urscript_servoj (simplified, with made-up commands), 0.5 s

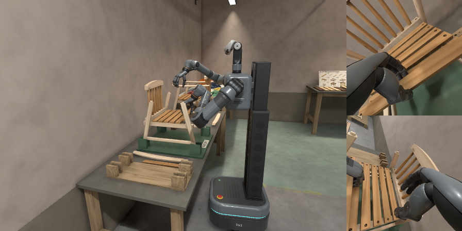R joints 27 80 2 128 98 -73 6, 501 -222 460, 7 9 -99, 70 70 11, 45, tips 16 16 124, 26 78 125, 6 77 124, -15 78 121. L joints 43 24 -66 130 13 -108 78, 417 -55 262, 1 0 -100, -99 12 -1, 31, tips 16 -22 124, 26 -69 125, 6 -69 125, -15 -70 121. Torso joints 594. Base. Camera 192 1555 703, 20 -94 -27, -98 -20 -4
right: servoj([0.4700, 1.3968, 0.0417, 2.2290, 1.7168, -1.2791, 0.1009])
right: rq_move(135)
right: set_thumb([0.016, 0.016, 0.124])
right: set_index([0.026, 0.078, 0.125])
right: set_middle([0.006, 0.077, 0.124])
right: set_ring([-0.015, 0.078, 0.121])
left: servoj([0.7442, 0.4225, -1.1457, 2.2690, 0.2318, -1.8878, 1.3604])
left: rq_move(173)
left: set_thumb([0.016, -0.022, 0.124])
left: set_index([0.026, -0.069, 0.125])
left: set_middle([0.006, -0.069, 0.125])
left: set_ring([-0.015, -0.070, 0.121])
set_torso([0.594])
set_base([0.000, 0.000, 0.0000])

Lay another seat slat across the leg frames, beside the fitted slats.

right: set_thumb([0.016, 0.015, 0.123])
right: set_index([0.027, 0.077, 0.125])
right: set_middle([0.006, 0.078, 0.124])
right: set_ring([-0.016, 0.078, 0.121])
left: servoj([0.7349, 0.4256, -1.1465, 2.2745, 0.2422, -1.8756, 1.3493])
left: rq_move(211)
left: set_thumb([0.017, -0.039, 0.120])
left: set_index([0.025, -0.060, 0.122])
left: set_middle([0.006, -0.063, 0.123])
left: set_ring([-0.015, -0.067, 0.120])
set_base([0.000, 0.000, 0.0002])
